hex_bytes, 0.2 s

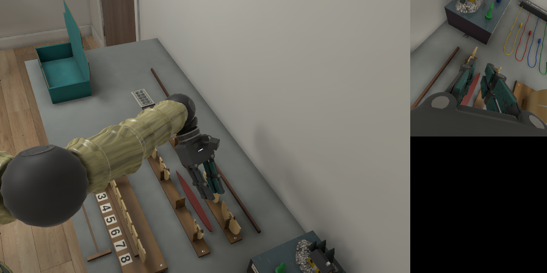R 79 810 638, 43 75 -50, -76 0 -65, 22. Camera 948, 5 69 72, 100 -8 0

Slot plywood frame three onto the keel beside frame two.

8DC72B8FD6F87FC938CDB
